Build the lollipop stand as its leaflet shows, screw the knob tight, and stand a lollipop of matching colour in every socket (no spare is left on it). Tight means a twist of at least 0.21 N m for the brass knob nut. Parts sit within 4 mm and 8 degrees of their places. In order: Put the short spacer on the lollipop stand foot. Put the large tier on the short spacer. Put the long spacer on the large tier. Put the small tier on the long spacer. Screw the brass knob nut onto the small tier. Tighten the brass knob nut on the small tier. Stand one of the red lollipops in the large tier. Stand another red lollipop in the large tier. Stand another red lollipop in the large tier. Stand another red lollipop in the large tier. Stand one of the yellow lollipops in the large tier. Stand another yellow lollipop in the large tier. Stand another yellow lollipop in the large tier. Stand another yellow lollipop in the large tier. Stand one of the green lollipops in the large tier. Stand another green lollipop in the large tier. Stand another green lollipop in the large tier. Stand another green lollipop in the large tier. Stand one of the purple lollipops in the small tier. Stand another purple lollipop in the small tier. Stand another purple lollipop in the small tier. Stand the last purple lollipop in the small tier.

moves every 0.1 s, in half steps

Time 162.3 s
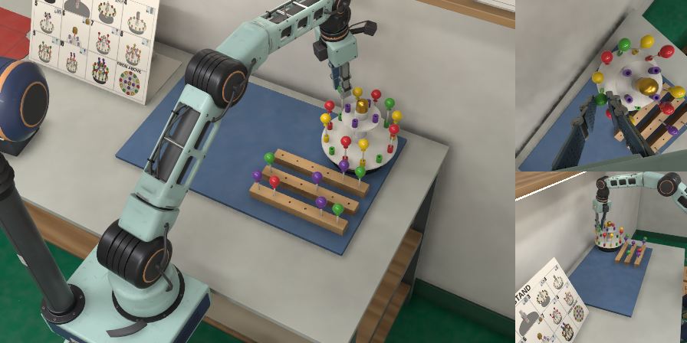C551 R534809560512599506542500409024e469730490

R500508500
R498516501
R498520501499500498500
R499520503497500497500
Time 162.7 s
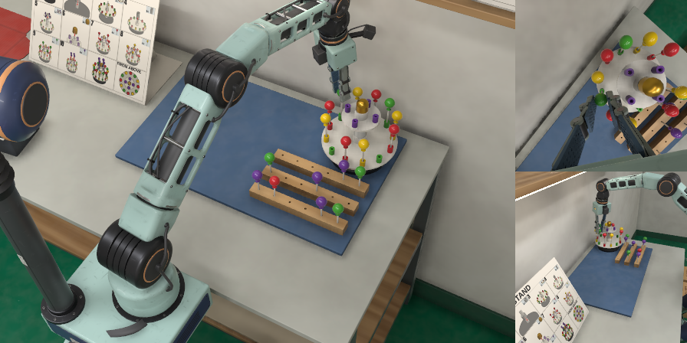C551 R534812560513599505542499409024e469731490

R499520503495500497500
R497520505495500497500
R499510503497500497500
hold
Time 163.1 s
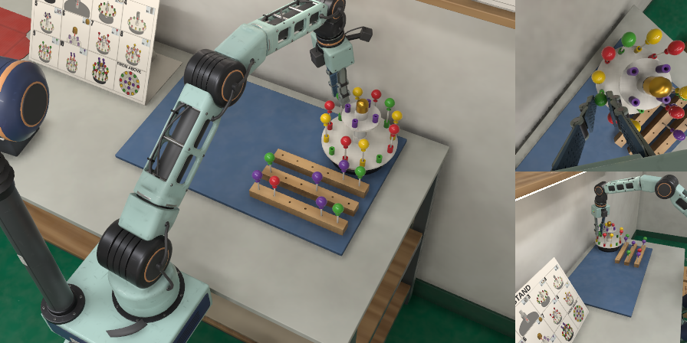C551 R534815561515599502542496409024e468733493

R500500500
hold
R500500500498500501515
R500500500498500501509
hold
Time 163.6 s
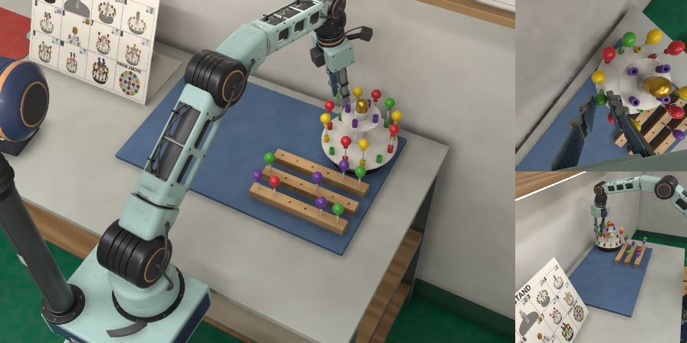C551 R534815561514599502542495409031e469733493

R500500500
R500494500
R500470500
R499440498500502500506
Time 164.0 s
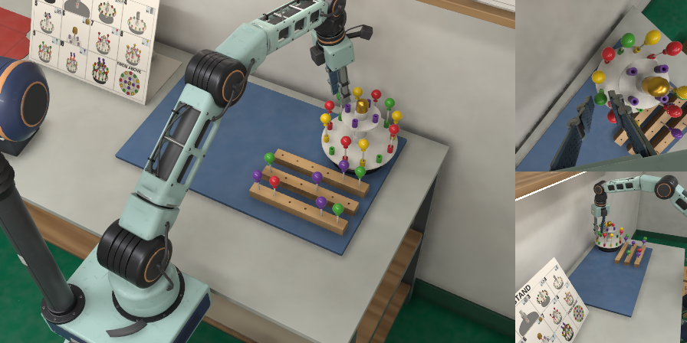C551 R534813561514599501542495409033e468733493

R498418488501506502500
R498418469502510506500
R497436438500512506500
R493466414500512506500
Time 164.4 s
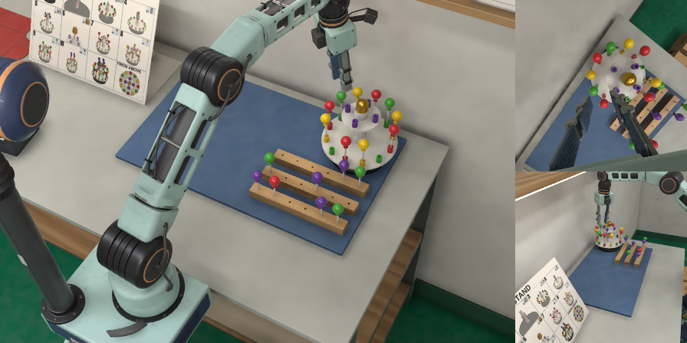C551 R534797556512599502537497407039e467726487

R493490401499512504500
R494502397499512504500
R493508399499510504500
R493508399499510504500
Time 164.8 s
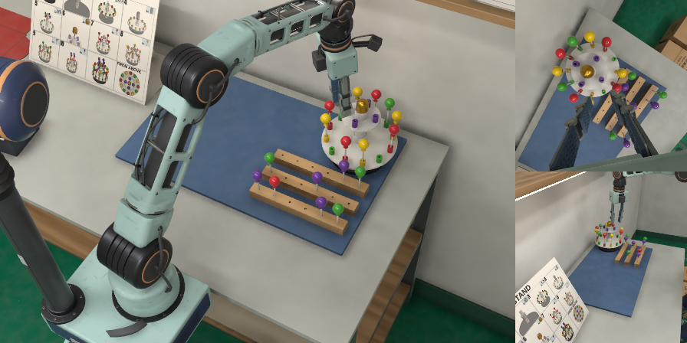C551 R531796532509600501528499404039e461712473

R493508399497510505500
R495508401497510505500
R494508397500510506500
R493508399500510506500
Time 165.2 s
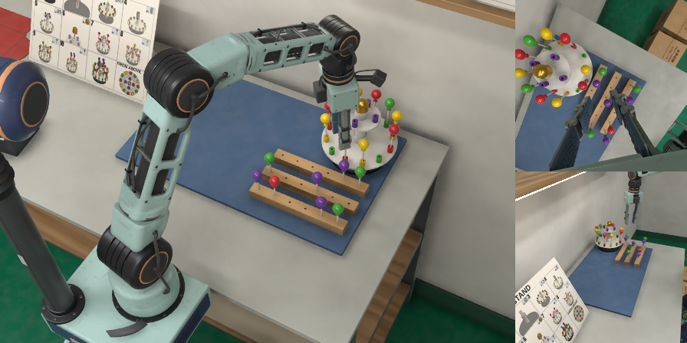C551 R530798510506600501521500402039e457705461

R493514399497510505500
R495524405497510505500
R496546422499510504500
R496566442499510504500
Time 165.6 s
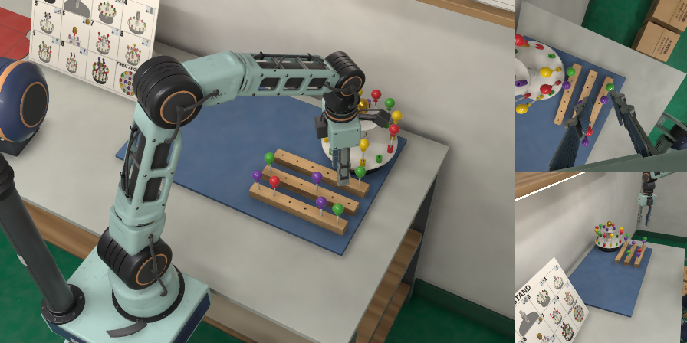C551 R528802491503600501514500401039e454701453

R498566467499510504500
R498550488499506504500
R499526496
hold
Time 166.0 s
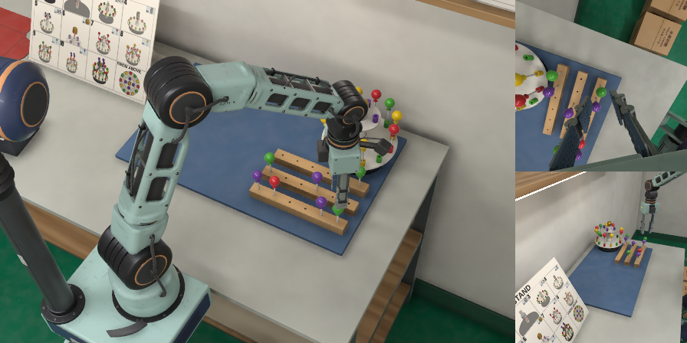C551 R528815485499600500509500400039e458703455

R500500500499502498500
hold
hold
R498526501
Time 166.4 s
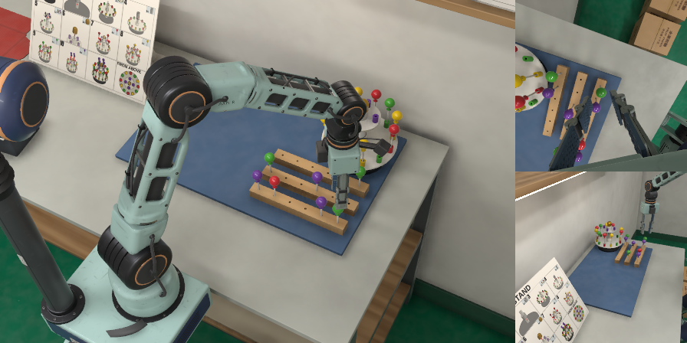C551 R528815485500600500508500400039e458703455

R496554501
R497560503
R498546501
R500524500
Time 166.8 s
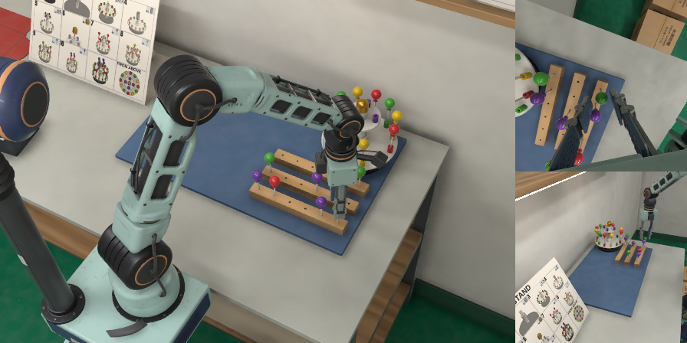C551 R527826485500600500508500400039e462705458

R500508500
hold
R500500500500500500482
hold
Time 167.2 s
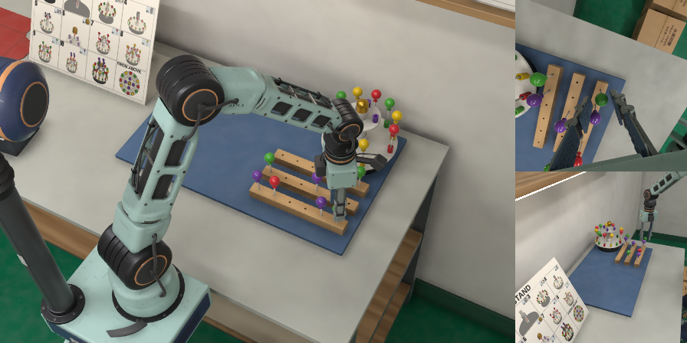C551 R527827485500600500508500400038e462706458

hold
hold
R499494498
R500468500
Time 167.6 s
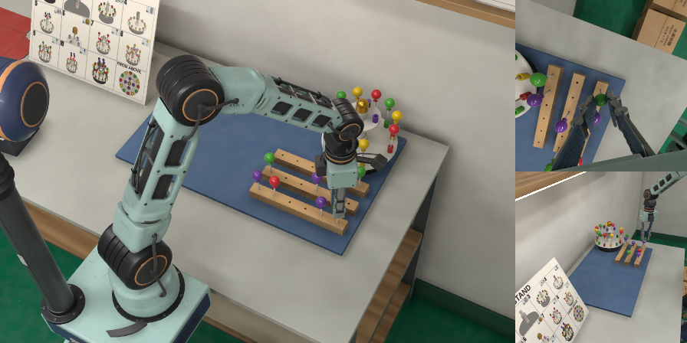C551 R527827485500600500508500400024e462706458

R505442503500498500496
R527436519500492500500
R552448538501488502500
R568462554499488503500
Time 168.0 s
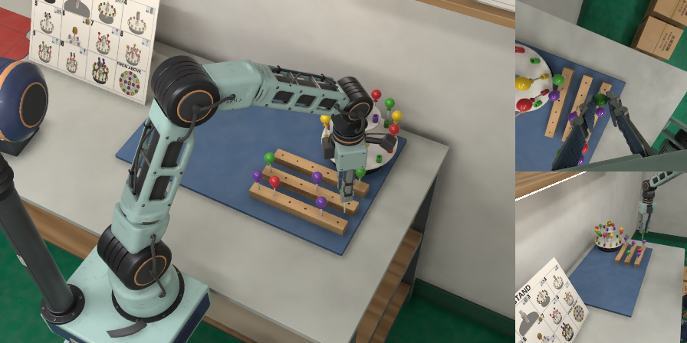C551 R533814489500600500513500401024e462705458

R571470565500488500500
R566474573501486497500
R559474580501486497500
R548474585500486500500
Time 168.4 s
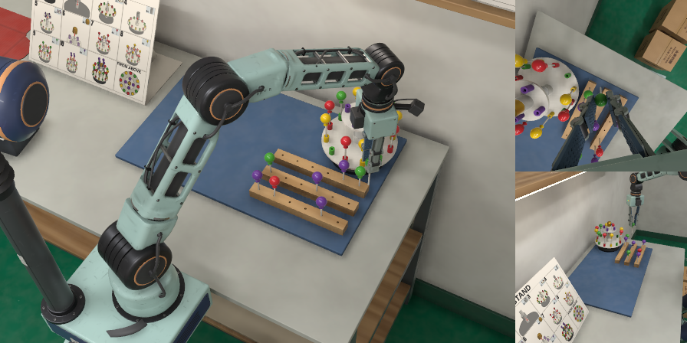C551 R548808505499600500523500403024e473715467

R539476588502486499500
R528486586501486497500
R519500574501488497500
R510522545502492499500
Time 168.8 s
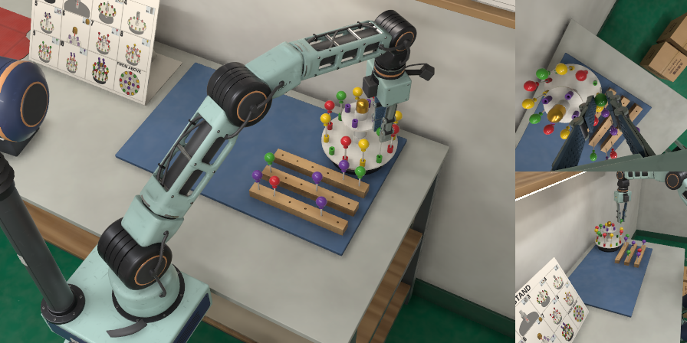C551 R554804521500600499532500405024e481728476

R505536515
R501524502
hold
R500500500
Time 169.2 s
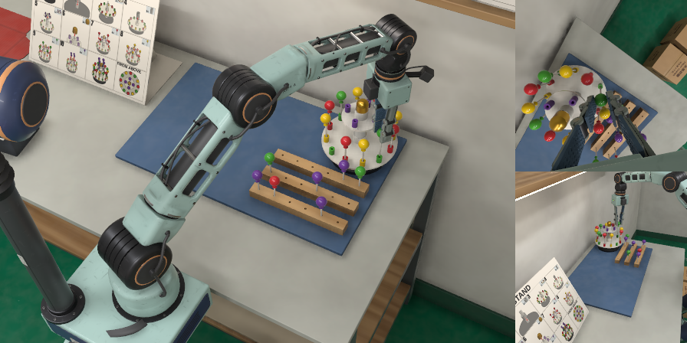C551 R555809525500600500534500406024e482730477

hold
R500502500
R500512500
R502524499
R504528499501500504500
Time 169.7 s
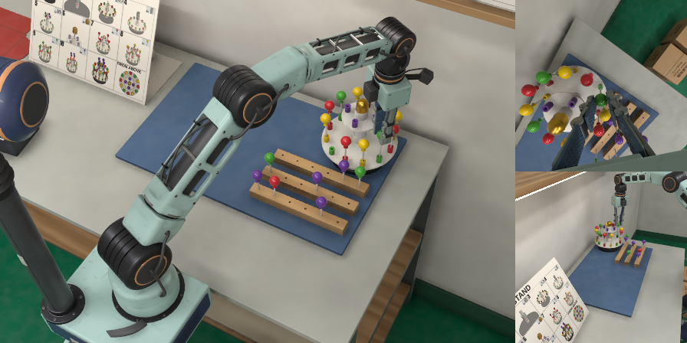C551 R555811525500600500534500406024e483730477

R503526497502500506500
R503516497
hold
R500502500500500500500
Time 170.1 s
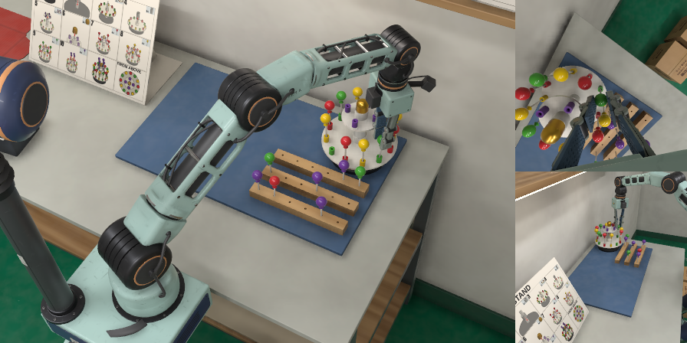C551 R556815524497600502534503406024e485732477

hold
R500502500500500500515
R500502500500500500509
R500500500
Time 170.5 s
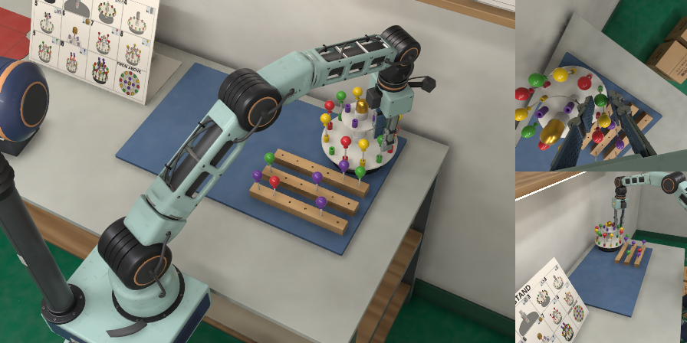C551 R556815524497600502534503406033e485732477

hold
R500494500
R500472500500498500500
R500452500500494500500
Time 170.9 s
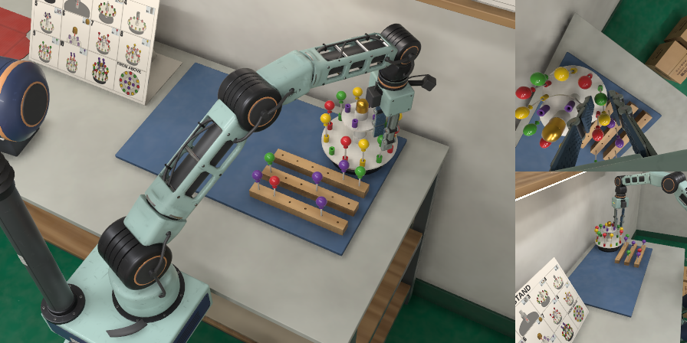C551 R556814524497600502534503406033e484732477

R499458498500482500500
R499476496500470500506
R496486495499466498500
R492490494499466498500
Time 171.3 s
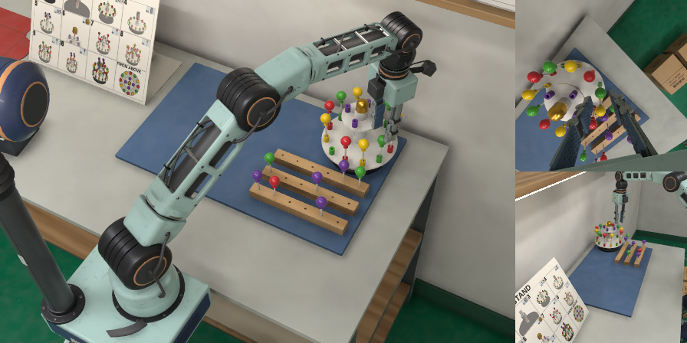C551 R555806523497600501551502414039e484730475

R489496493500464500500
R490500489500464500500
R487504487500464500500
R485504486500464500500
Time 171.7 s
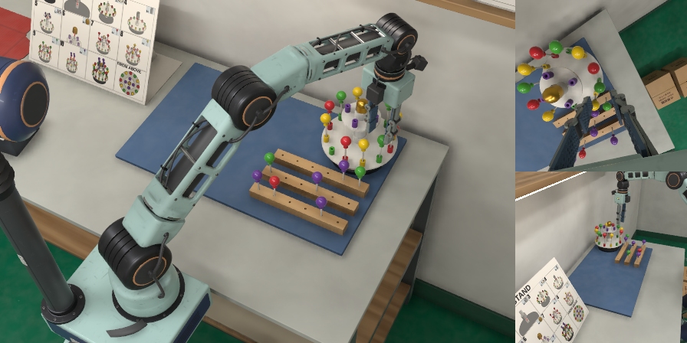C551 R553806521498600501573502432039e482726473

R485506486500464500500
R487508485500466500500
R484508484500466500500
R485506486500466500500
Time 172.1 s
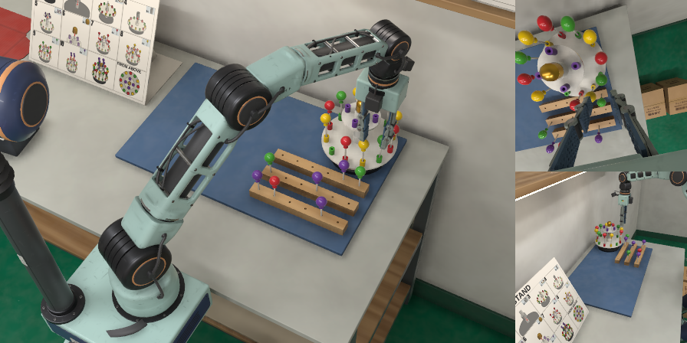C551 R550807519498600500587502451039e480722469

R485504486500466500500
R485508486500466500500
R486508483499466498500
R485506486501464497500
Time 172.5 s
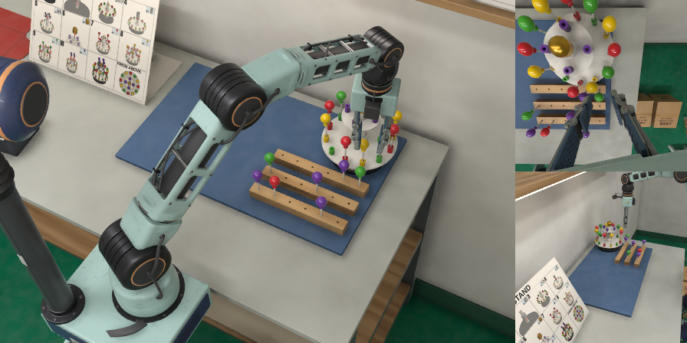C551 R546809515499600500598501479039e478718466

R486506488502464499500
R487510485500464500500
R490512489500464500500
R491512492500466500500
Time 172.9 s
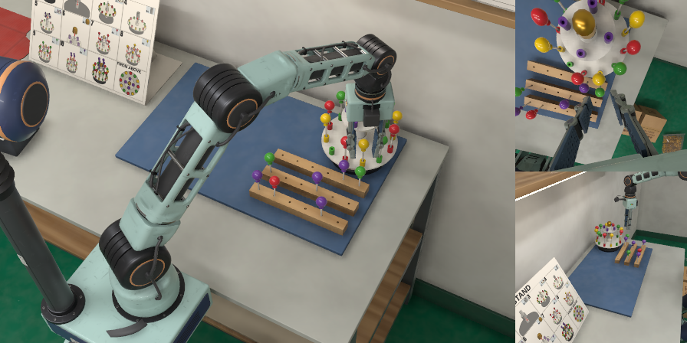C551 R544811512500600500600500503039e476716463

R494516494500466500500
R496516495500468500500
R497514499500476500500
R500510500500482500500
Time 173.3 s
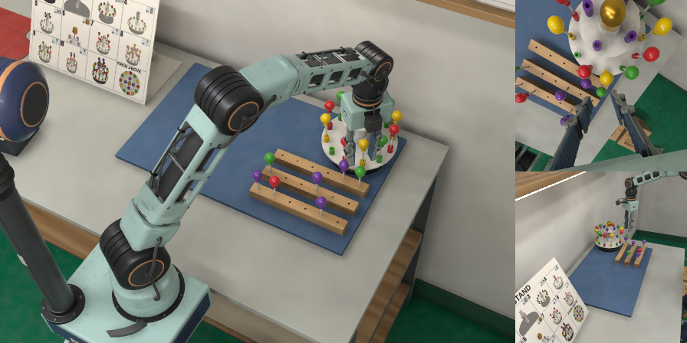C551 R542814511500600500595500530039e477715461

hold
R499502498500498500500
hold
hold
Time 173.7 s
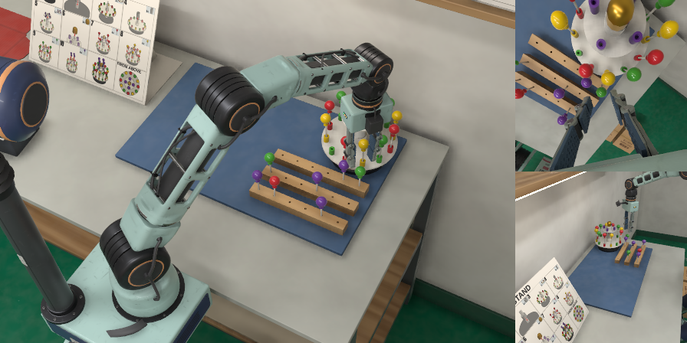C551 R542815511500600500594500534039e477716461

R501528502
R501554502
R500560500
R500544500
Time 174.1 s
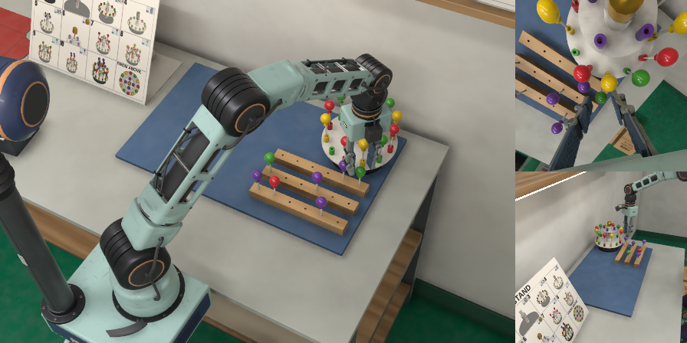C551 R542824511499600500594501534039e480718463

R500526500
R500508500
hold
R500498500500500500482
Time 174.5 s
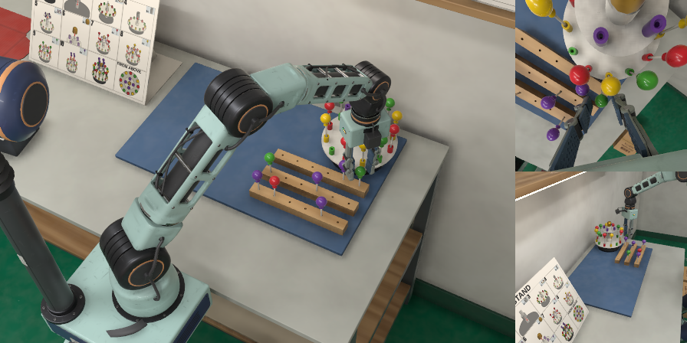C551 R542827511500600500594500534039e481719463

hold
hold
hold
R500496500
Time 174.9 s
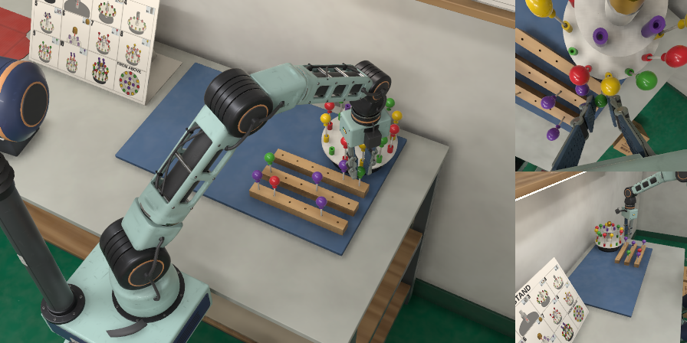C551 R542827511499600500594501534024e481719463

R500470500
R500438500500500500496
R500414500
R496406499500500500500
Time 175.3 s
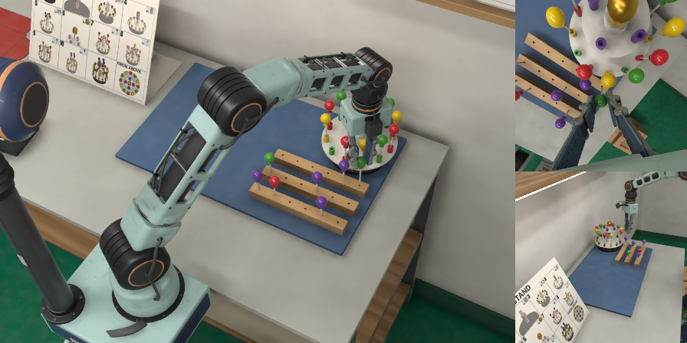C551 R542818511500600500594500534024e477716461

R474418498
R447436498
R423462510
R418482526
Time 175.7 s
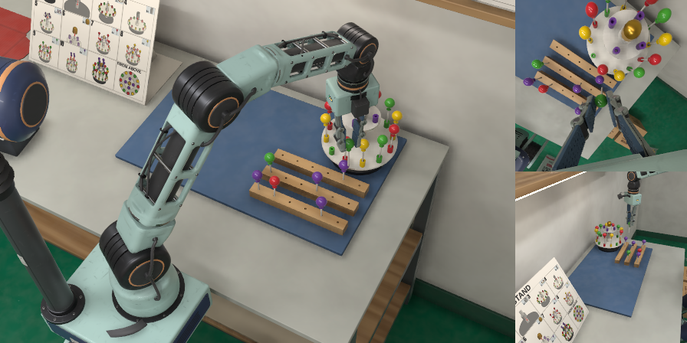C551 R532801512500600501594499534023e467708457

R443492558
R480496582
R508516584
R517532566
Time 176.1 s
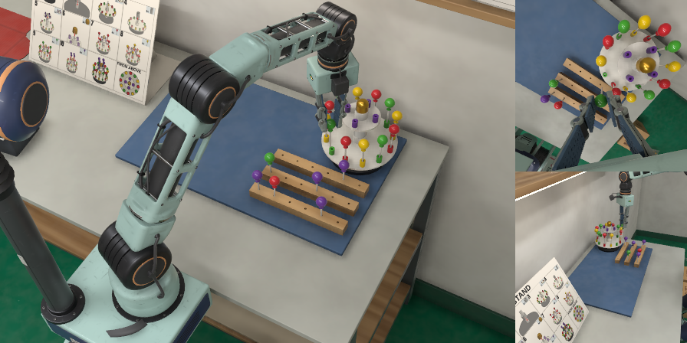C551 R526801527499600499594501534023e468712465

R514540536
R506540511
R502526499
hold
